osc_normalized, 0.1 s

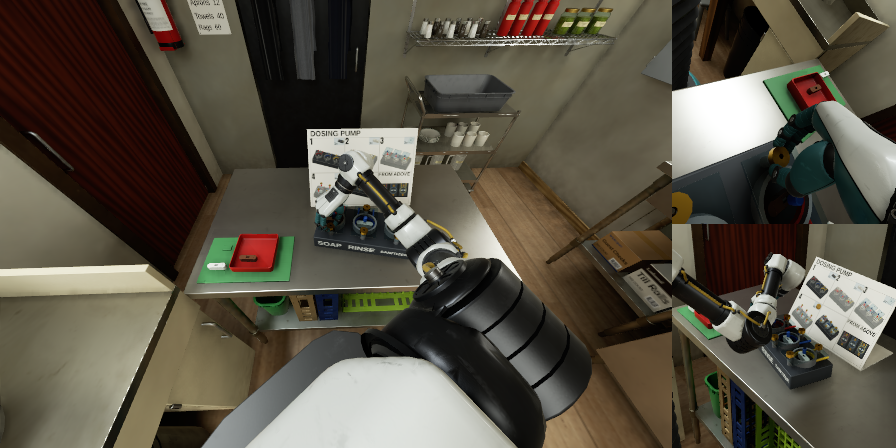R 428 -347 105, 1 0 -100, 17 99 0, 18, tips 15 30 124, 24 62 125, 7 63 125, -10 42 56, -22 41 51. Base. Head -40 50. Camera 51 -55 682, 49 -41 -77, -64 -77 0

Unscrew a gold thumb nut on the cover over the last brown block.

[0.004, 0.001, 0.001, 0.006, 0.002, 0.044, 0.94, 0.000, 0.000, 0.000, 0.000, 0.000, 0.000, 0.000, 0.000, 0.000, 0.000, 0.000, 0.000, 0.000, 0.000, 0.000, 0.000, 0.000, 0.000, 0.000, 0.000]
